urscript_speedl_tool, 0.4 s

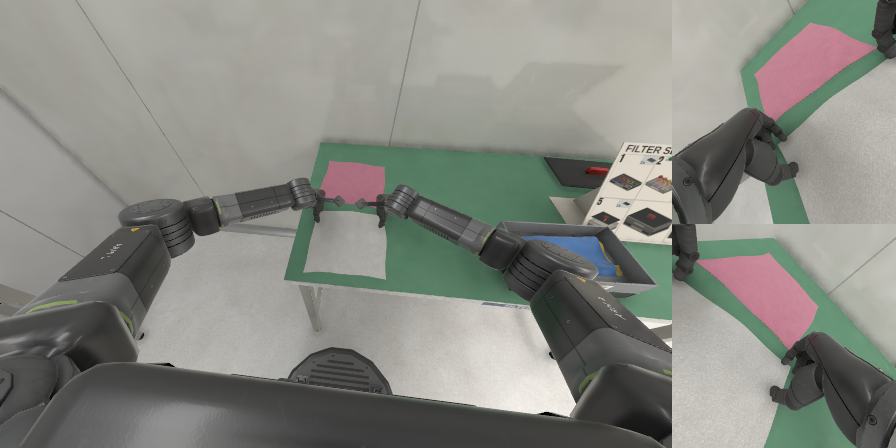R 154 614 499, 0 100 0, 0 0 100, 23, tips 15 20 124, 15 74 126, 6 43 74, -10 40 66, -21 39 59. L -60 614 522, 0 100 0, -18 0 -98, 23, tips 15 -20 125, 15 -73 126, 6 -43 74, -10 -41 66, -21 -39 60. Base. Head 6 52. Camera 629, 0 79 61, 100 0 0

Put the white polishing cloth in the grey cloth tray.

speedl(in_tool([0.000, 0.000, 0.000, 0.00, 0.00, 0.00]), a=5) # right
rq_move(238) # right
set_thumb([0.000, 0.011, 0.000]) # right
set_index([0.000, -0.013, 0.000]) # right
set_middle([0.000, 0.000, 0.000]) # right
set_ring([0.000, 0.000, 0.000]) # right
set_little([0.000, 0.000, 0.000]) # right
speedl(in_tool([0.000, 0.000, 0.000, 0.00, 0.00, 0.00]), a=5) # left
rq_move(217) # left
set_thumb([0.000, -0.015, 0.000]) # left
set_index([0.000, 0.016, -0.001]) # left
set_middle([0.000, 0.000, 0.000]) # left
set_ring([0.000, 0.000, 0.000]) # left
set_little([0.000, 0.000, 0.000]) # left
set_base([0.000, 0.000, 0.000])
set_head([0.00, 0.00])
